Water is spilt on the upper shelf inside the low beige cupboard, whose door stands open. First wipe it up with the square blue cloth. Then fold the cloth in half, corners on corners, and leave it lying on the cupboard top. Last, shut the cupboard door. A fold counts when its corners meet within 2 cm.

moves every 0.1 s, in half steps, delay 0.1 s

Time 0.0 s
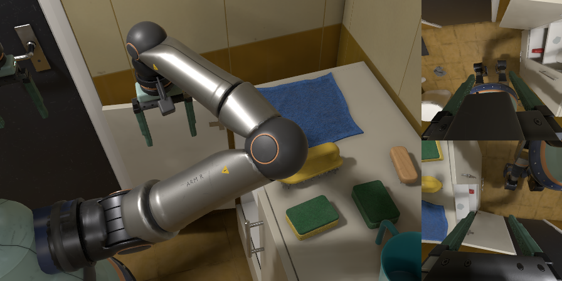C548 R463667402500600501402501479080e511619350 L385655411500600500598500521080e324607376

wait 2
R498500499499502502500
R496498499500504504500
R494496500502506507500e506510500
R490494498501510509500e509514504
R486494497500512511500e511518504
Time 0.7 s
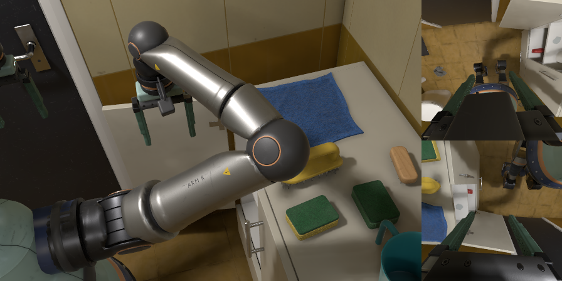C548 R463666402498600501402498481080e511620350 L385655411500600500598500521080e324607376

R484492496499514513500e511522504
R483490495499516514500e513526505
R481488494500518517500e515530506
R477484493498520521500e516534509
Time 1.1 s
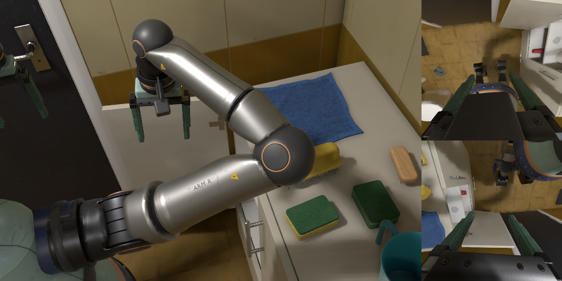C548 R459664401488599501401488493080e514625351 L385655411500600500598500521080e324608376

R476482490496522522500e517536511
R474480490492522525500e516540515
R475478488492522525500e515544517
R474474485490524526500e515550521
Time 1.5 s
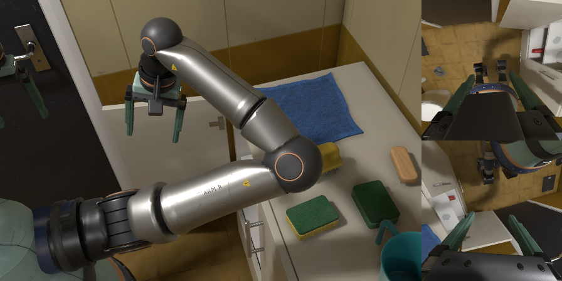C548 R454661399474597502404474507080e518633353 L385655411500600500598500521080e324607376

R472470483486524529500e512550524
R474468479484522530500e509552527
R475464475480520529500e506552533
R476462473476518527500e503548536
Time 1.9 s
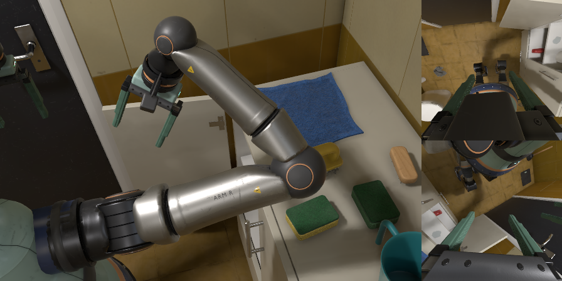C548 R448654395452588500416454529080e520644358 L385655411500600500598500521080e324608376

R478460470474518528500
R482458463470516527500
R488460461469510524500
R492458456465508523500e483552560
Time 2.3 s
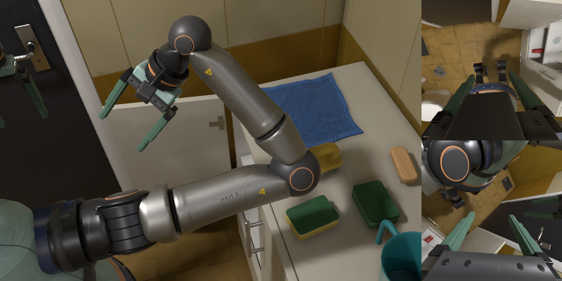C548 R443646389436576493431446547080e520655367 L385655411500600500598500521080e324607376

R496458455462504519500e476550566
R502460451460500514500e468540569
R510464448460496510500e465538566
R514466448461494506500e457530569
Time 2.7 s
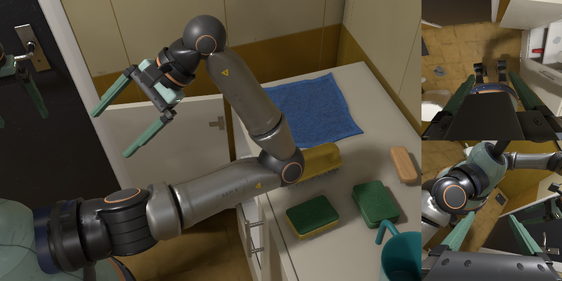C548 R442637380424561478442450565080e515665381 L385655411500600500598500521080e324607376

R523470449461490502500e450524571
R529472455462488498500e440520575
R532474469467488497500e428514579
R533474487470490499500e421510574
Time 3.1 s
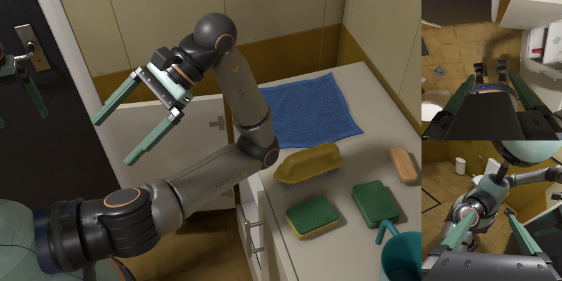C548 R446629367424547455439471574080e504671396 L385655411500600500598500521080e324608376

R536476501470490501500e415510567
R535478510471488503500e412508560
R536484508479484505500e407498556
R548504487503472514500e405486548
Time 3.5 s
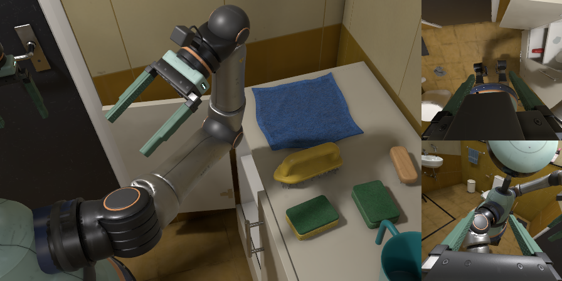C548 R454623366428534439433487573080e486673411 L385655411500600500598501521080e324607376

R569542452544458537500e414472539
R579584432584450559500
R570612437609442573500
R552608462615438574500e449424514
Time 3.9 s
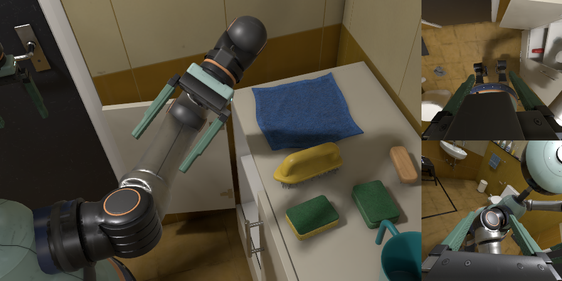C548 R465629360437534430423461551080e468667419 L385655411500600500598500521080e324608376

R536576491604438563500e461420506
R539554505597434554500e464406499
R560544522575438528500e467408491
R594548546548454489500e475428488
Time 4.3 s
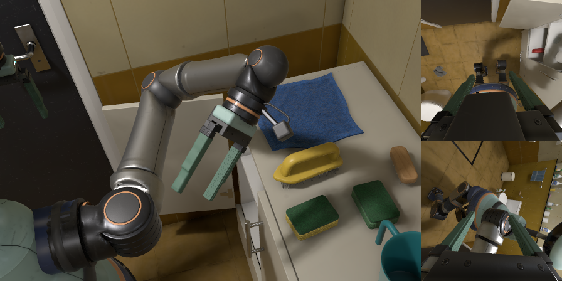C548 R477648353443556440455418465080e458649421 L385655411500600500598500521080e324607376

R605544561522482461500e487458490
R598536567508502452500e496478494
R587532569507514451500e497488497
R577528572510518454500e498496499
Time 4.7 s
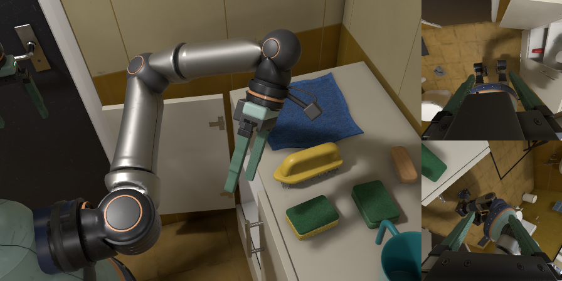C548 R498659365469579448461439431080e455638419 L385655411500600500598500521080e324607376

R566524573512518459500e498496499
R558522577514518465500e498496499
R551520578517520468500e498498499
R544518578517520472500e501496498
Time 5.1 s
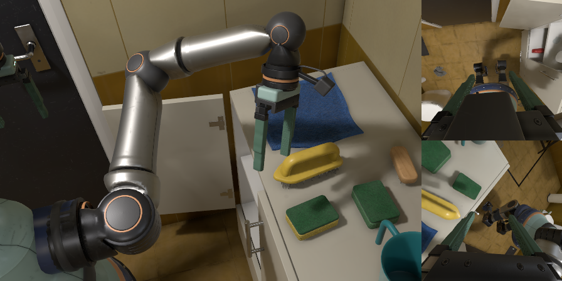C548 R513664382489590458437461433080e455637419 L385655411500600500598500521080e324607376

R537516579520520478500e499494497
R529512578521518480500e496494499
R525510577522518483500e496494499
R519508572520516487500
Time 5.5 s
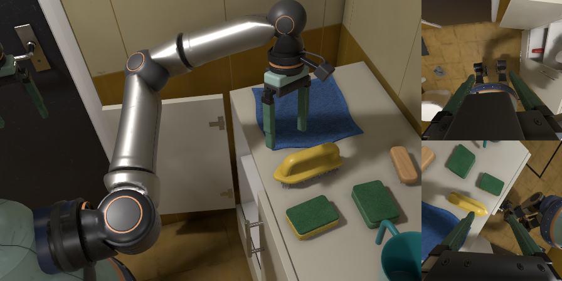C548 R521668399500596472422482439080e454636418 L385655411500600500598500521080e324607376

R514506568521514491500
R509506564520514493500
R506504556517514496500
R503502551514512497500
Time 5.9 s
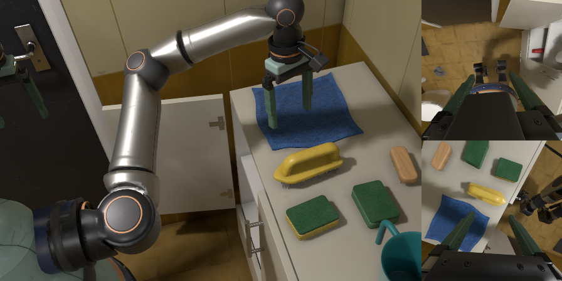C548 R524670415506599486415497447080e455635418 L385655411500600500598500521080e324607376

R501502546514510497500
R500500539513508499500
R500500532511508500500
R500500526509506499500
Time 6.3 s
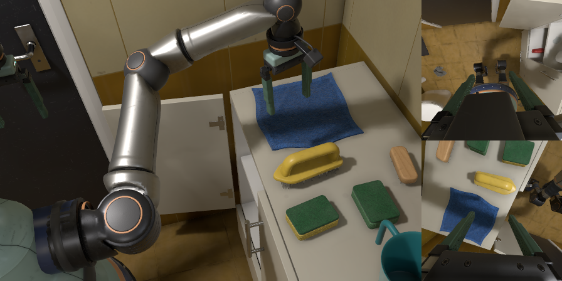C548 R525670425507600496411504454080e455635418 L385655411500600500598500521080e324607376

R499500519504504500500
R499500513504502500500
R500500504
hold
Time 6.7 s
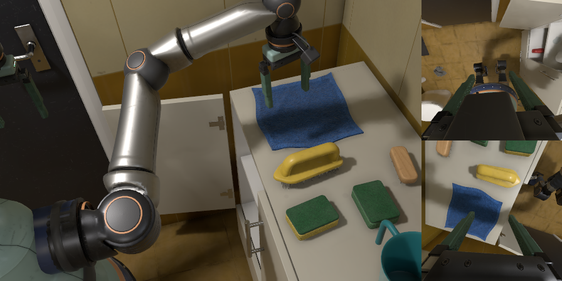C548 R525670429507600499410506458080e455635418 L385655411500600500598500521080e324607376

hold
hold
R504504495499504502500e502488494
R507512488499508504500e504472489
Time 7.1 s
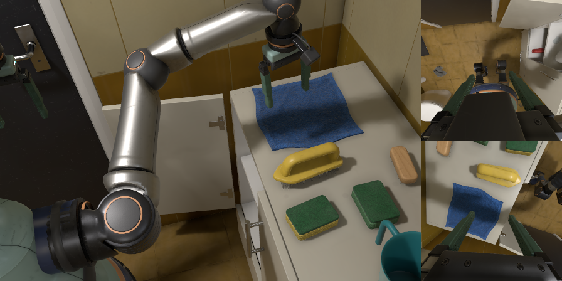C548 R525670429507600501410507458080e454634418 L385655411500600500598500521080e324607376

R510520480498510506500e509462484
R511526478497510507500e511454478
R508532480496510509500e516444470
R503534486496506509500e517438462
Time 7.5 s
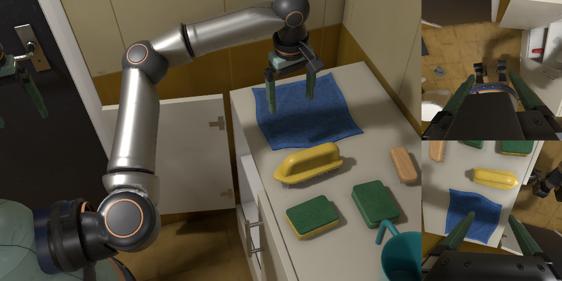C548 R527674426503600499407502464080e456627414 L385655411500600500598500521080e324607376

R496532499498500506500e516442459
R492526510499494502500e513446458
R489520517503490499500e512450459
R489512522503490497500e510460463
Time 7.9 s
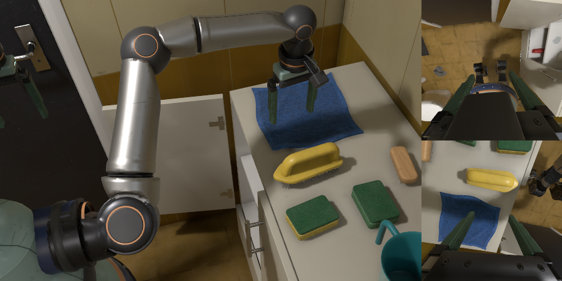C548 R527680424498600497406497465080e460614406 L385655411500600500598500521080e324608376

R491506522503492497500e509472471
R493502517503494499500e507484483
hold
hold
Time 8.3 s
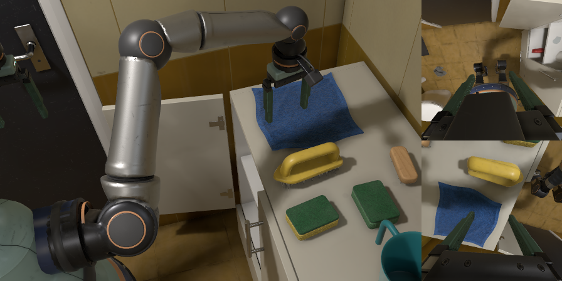C548 R525683429500600500409500458080e462607400 L385655411500600500598500521080e324607376

R501518498500500500489
R503538497500500500468
R507558494
R509570493502500501469
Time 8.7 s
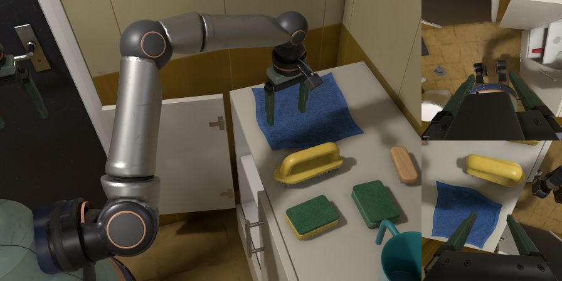C548 R525687429500600500409500458067e462609401 L385655411500600500598500521080e324607376

R507572494e518518509
R504562495501500498500e516516509
R503548499e512514509
R501538498
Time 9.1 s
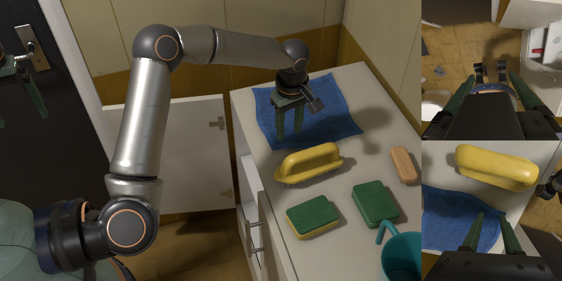C548 R526702428500600500409500458036e466613403 L385655411500600500598500521080e324608376

R500528500
R500520500
R500510500
hold
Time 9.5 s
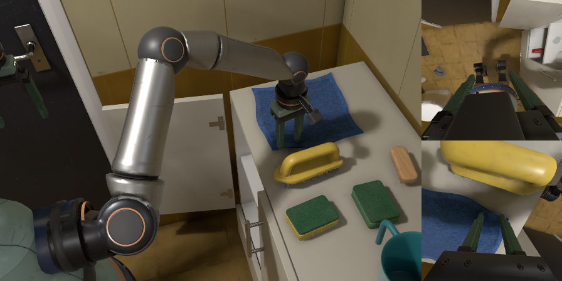C548 R527708428500600500409500458036e468615405 L385655411500600500598500521080e324607376

R500500500
hold
hold
R500504500
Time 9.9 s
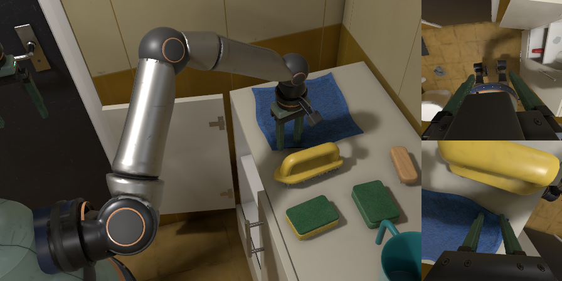C548 R527709428500600501409500458036e468615405 L385655411500600500598500521080e324607376

R500508500
R500508500
hold
hold
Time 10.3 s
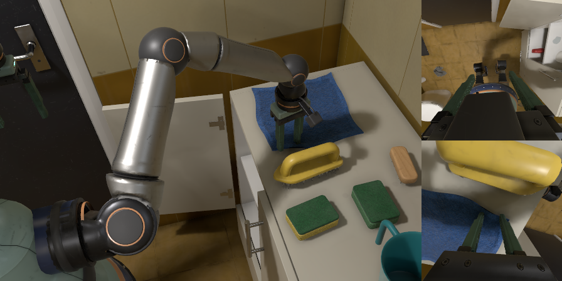C548 R526709428500600501409501458036e468615405 L385655411500600500598500521080e324607376

R498506499499500502492
R498506499499500502490
R496506499500500500490
R496504499500500500490
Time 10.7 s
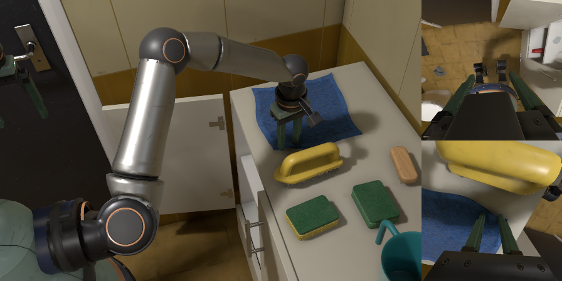C548 R526709428500600501409500458026e468615405 L385655411500600500598500521080e324607376

R494504500499500502490
R496506500499500502492
R496504499
R496504499500500500495
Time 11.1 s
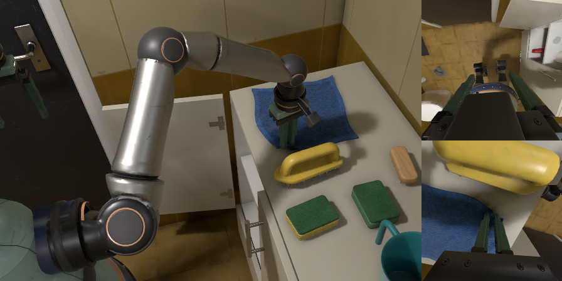C548 R526709428500600501410500457007e467615405 L385655411500600500598500521080e324607376

R496504499
R496504499
R496504499
hold
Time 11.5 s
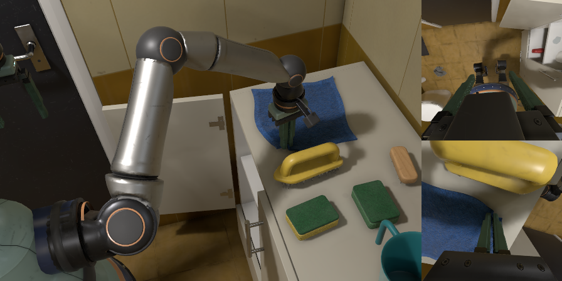C548 R525709428500600501409501457004e467615405 L385655411500600500598500521080e324607376

hold
hold
R497492501
R497476503
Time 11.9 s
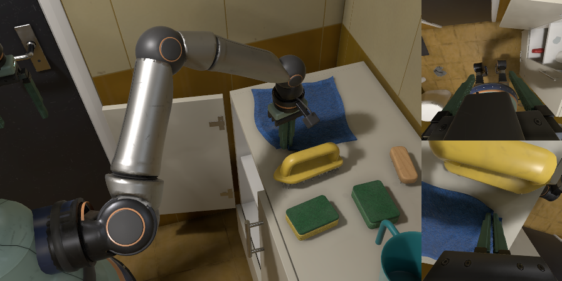C548 R525709428500600501409501458004e467615405 L385655411500600500598500521080e324607376

R495450507
R492432510
R477430515
R457438517e458474486
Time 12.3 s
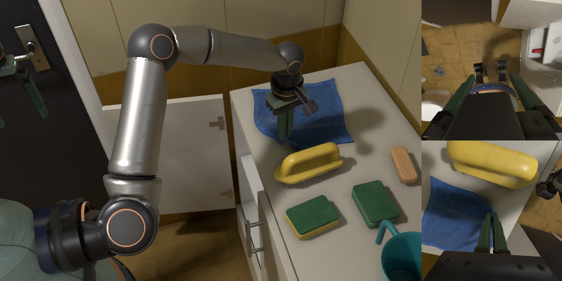C548 R524699429500600501409501458004e463612403 L385655411500600500598500521080e324607376

R433450523498498499500e443476486
R414462526499496502500
R405468529
R405470529500498500500
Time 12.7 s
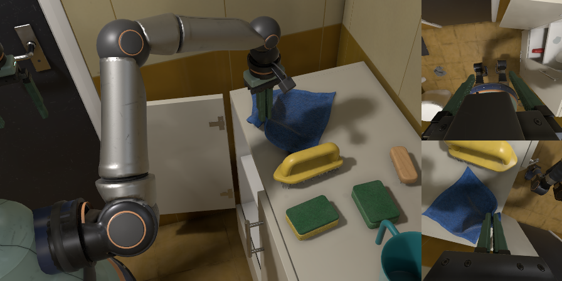C548 R510688434500600501410501457004e450607400 L385655411500600500598501521080e325608376

R405474527500498500500
R412484525e439498485
R431512522
R450544517500502500500
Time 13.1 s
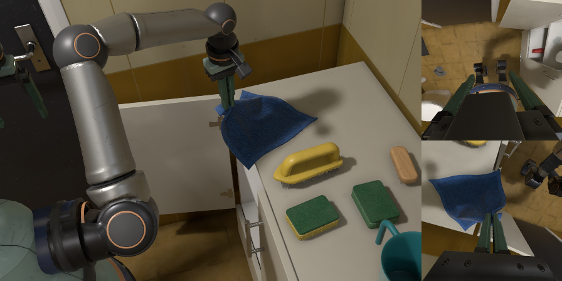C548 R489683439501600501410501456004e434606397 L385655411500600500598501521080e325607376

R468576511500508500500
R480596507501510498500e487532527
R487602506501510498500e494534530
R487604506501510498500e496540531
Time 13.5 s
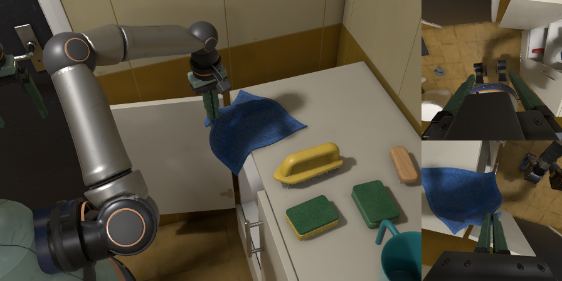C548 R481698442501600501408501460004e428611401 L385655411500600500598500521080e324607376

R487602506501510496500e498544532
R490600504502508494500e498546532
R500600504503506488500e496552533
R516600504503504482500e494560532
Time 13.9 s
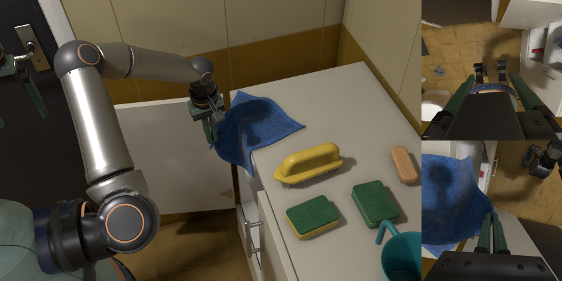C548 R478720444503600501406504466004e428621408 L385655411500600500598500521080e324607376

R532596506504500474500e491566529
R545592507504496467500
R547584506505494465500
R543580504505494465500
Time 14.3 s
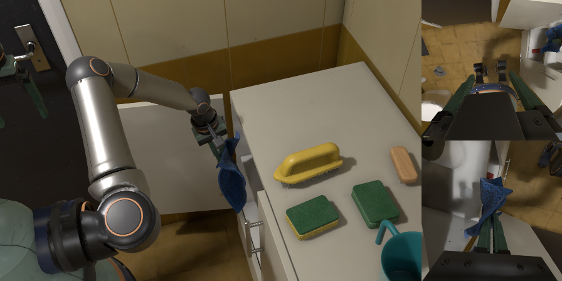C548 R484742445521598503408521466004e426636415 L385655411500600500598500521080e324607376

R533560504504494474500
R520538504502496484500
R510516502
R504504500501500496500
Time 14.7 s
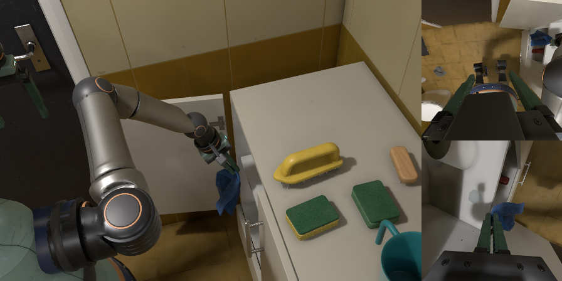C548 R491755446539592507415539464004e424650417 L385655411500600500598500521080e324607376

hold
R498500499
hold
hold
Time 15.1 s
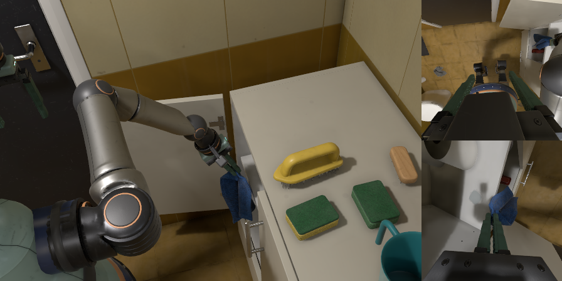C548 R492756446540591508416540464004e424651417 L385655411500600500598500521080e324607376

hold
hold
hold
hold
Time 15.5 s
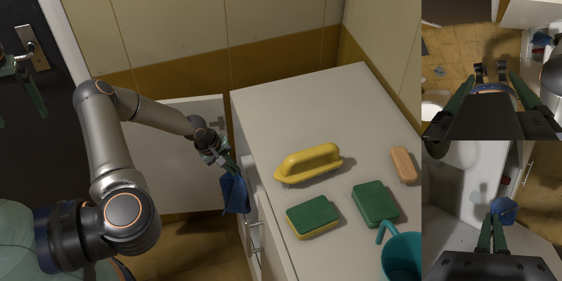C548 R492756446540591508416540464004e424651417 L385655411500600500598500521080e324607376

hold
hold
hold
hold
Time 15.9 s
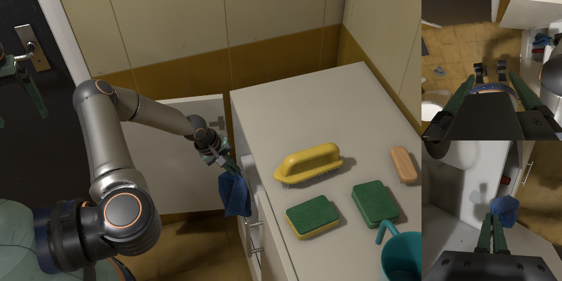C548 R492756446540591508416540464004e424651417 L385655411500600500598500521080e324607376

hold
hold
hold
hold
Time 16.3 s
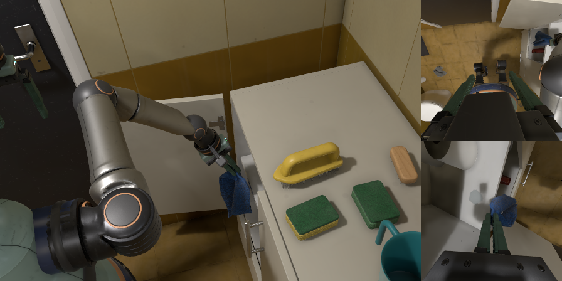C548 R492756446540591508416540464004e424651417 L385655411500600500598500521080e324607376

hold
hold
hold
hold
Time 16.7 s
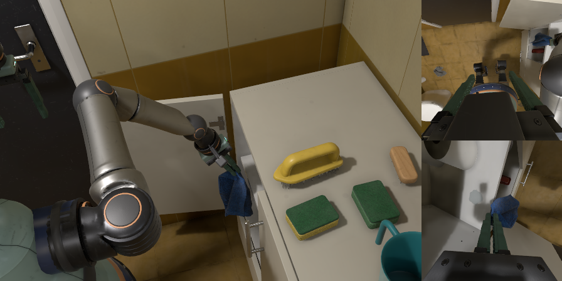C548 R492756446540591508416540464004e424651417 L385655411500600500598500521080e324607376

hold
hold
hold
hold
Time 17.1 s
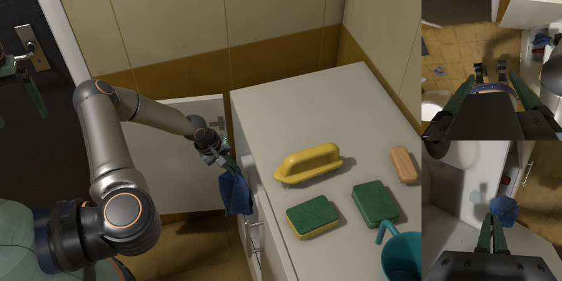C548 R492756446540591508416540464004e424651417 L385655411500600500598500521080e324607376

hold
hold
hold
hold
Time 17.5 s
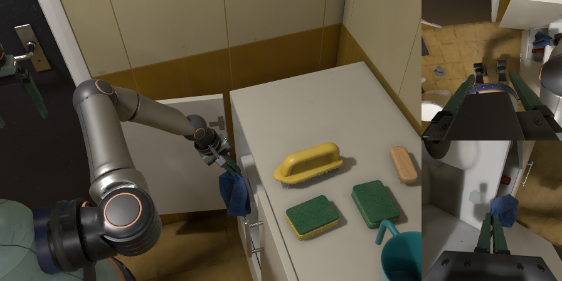C548 R492756446540591508416540464004e424651417 L385655411500600500598500521080e324607376

hold
hold
R509506506499500497500
R522516511500502496500
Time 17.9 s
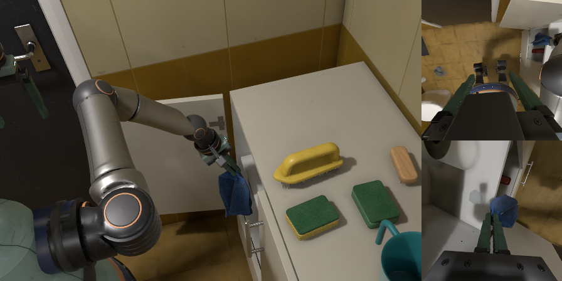C548 R492756446540591508416540464004e424651417 L385655411500600500598500521080e324607376

R538528519499502491500
R550536526501502487500
R555542528501502487500
R558544532501504487500
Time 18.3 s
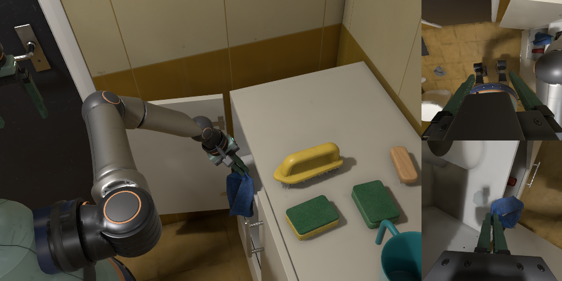C548 R500762450546589506418545465004e426662419 L385655411500600500598500521080e324607376

R555544535501504487500
R547544534501502487500
R535538525500500489500
R527532513501500492500
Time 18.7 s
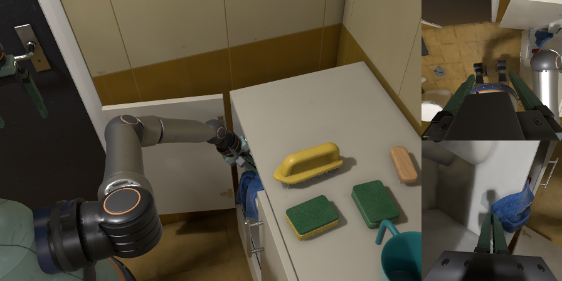C548 R511771457553584504421552467004e433681417 L385655411500600500598500521080e324607376

R522520487502500494500
R521510463502500494500
R518504449500500496500
R519504441499500497500e499478508
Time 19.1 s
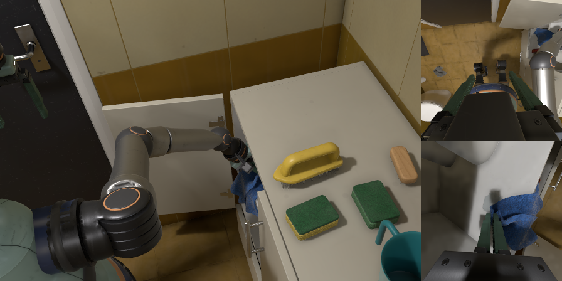C548 R516776455558582505424556467004e436686416 L385655411500600500598500521080e324607376

R520504444499500497500e506472511
R517504451499502497500
R511504477499502497500
R506504507499500497500
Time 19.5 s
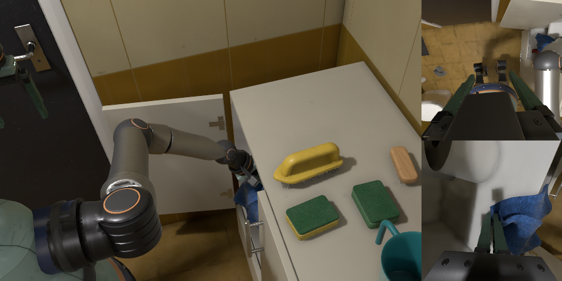C548 R521776444559580506425558468004e437681418 L385656411500600500598500521080e324608376

R501502535
R497504557
R494504564501500498500
R493504560501500496500
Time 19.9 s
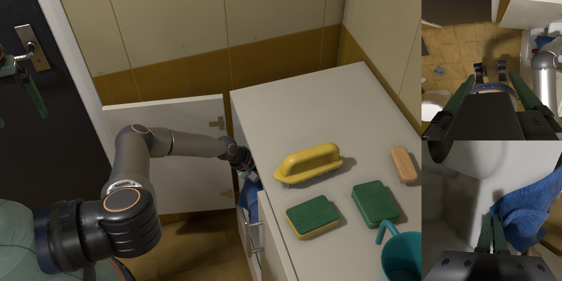C548 R521776450560580505426558467004e437686416 L385655411500600500598500521080e324607376

R496504542
R502504518501498498500
R510504487501498498500
R516502459501500496500
